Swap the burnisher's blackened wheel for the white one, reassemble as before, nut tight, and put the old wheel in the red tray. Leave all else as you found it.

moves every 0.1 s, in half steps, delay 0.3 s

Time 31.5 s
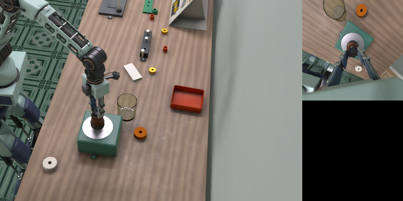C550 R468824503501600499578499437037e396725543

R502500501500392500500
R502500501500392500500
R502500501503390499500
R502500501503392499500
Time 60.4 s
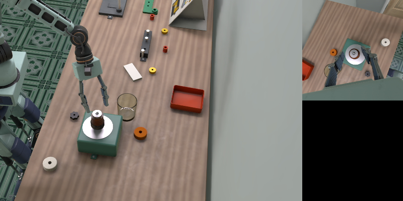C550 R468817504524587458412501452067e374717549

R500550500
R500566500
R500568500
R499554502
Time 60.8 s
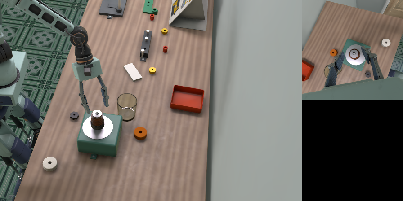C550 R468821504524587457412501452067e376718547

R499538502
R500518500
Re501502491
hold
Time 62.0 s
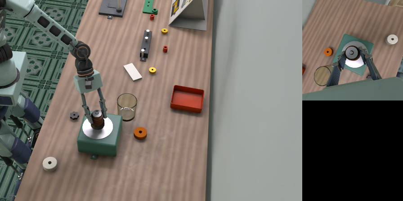C550 R468835504525587457412501452048e382720541

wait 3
R500482500
R500460500
R499440502
R500432500
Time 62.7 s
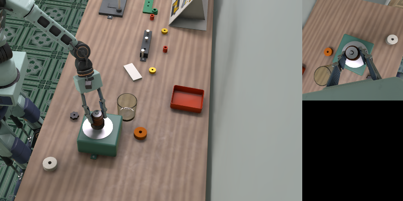C550 R468833504525587458412501452048e381720542

R501434503
R499442504500498500500
R498460513
R500478526500496500500
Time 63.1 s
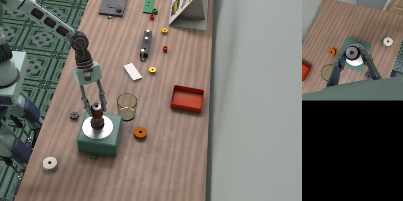C550 R468819505525587458413501452048e375718548

R500500543500492500500
R497516563499490502500
R498532575500488500500
R499544578502486501500
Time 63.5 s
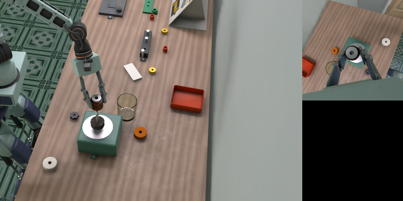C550 R467815510526587459414501448048e371717552

R498554580502482501500
R497558577502482501500
R497560574502482501500
R497564570502482501500
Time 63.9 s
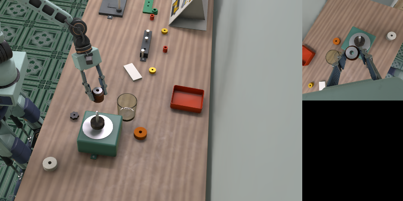C550 R467824527530587461420501439048e372717554

R498568568503482499500
R498570565501482498500e553514477
R498574558500482500500e563520477
R499578552500484500500e571526482
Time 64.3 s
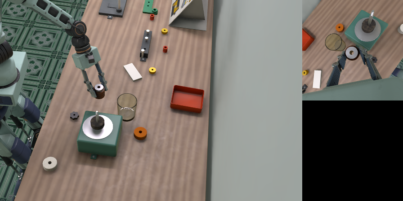C550 R466838543535587466429501429048e379718551

R498580544501486498500e577530488
R498578532501488498500e576534490
R499564516500492500500
R498548506500494500500
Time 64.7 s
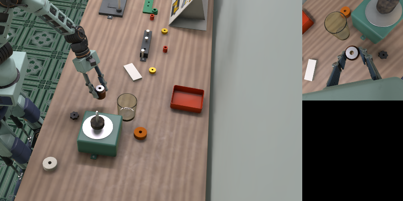C550 R466856555539587470439501421048e395724547

R499530502
R500518500
R500508500
hold
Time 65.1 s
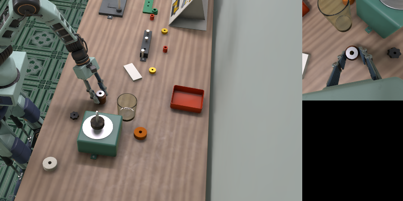C550 R466867557540587472442501418048e406730546

hold
R500500500
hold
hold
hold
R500500500500500500515
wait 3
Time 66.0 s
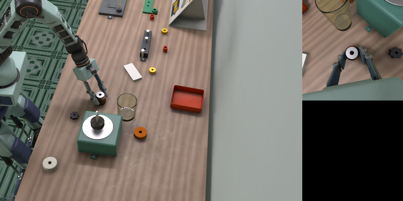C550 R466868557540587472442501418048e407731546

hold
hold
R500492500
R500470500
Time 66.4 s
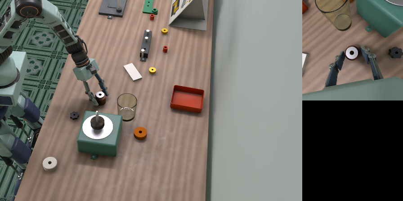C550 R466868557540587472442501418063e407731546

R499448497500502500500
R500430488500504500500
R502420475498508499512
R502416453498512499500
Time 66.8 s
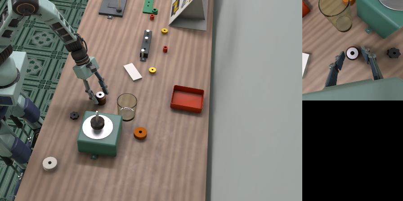C550 R465861557540587472442501419063e400727547

R502420435498514499500
R504422421497516498500
R503426416495518497500
R503432416495518497500
